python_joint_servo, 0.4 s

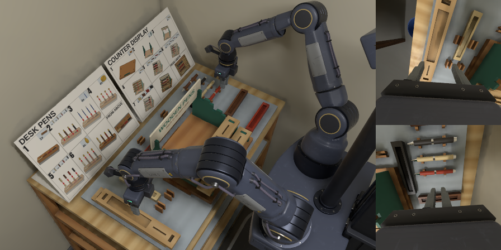R joints 11 39 3 87 -27 53 7, 521 -298 925, 0 0 -100, 1 -100 0, 13. L joints 3 30 -13 95 -16 52 6, 476 330 960, 0 -1 -100, 20 -98 1, 70. Torso joints 554. Base. Camera 67 712 2058, 32 -52 -79, -84 -54 1
right.servo_j([0.200, 0.687, 0.053, 1.523, -0.477, 0.929, 0.118])
right.gripper.move(0.013)
left.servo_j([0.054, 0.525, -0.235, 1.650, -0.275, 0.910, 0.106])
left.gripper.move(0.070)
torso.move(0.554)
base.move(0.000, 0.000, 0.000)

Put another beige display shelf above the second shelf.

left.servo_j([0.175, 0.648, -0.200, 1.635, -0.302, 0.769, -0.115])
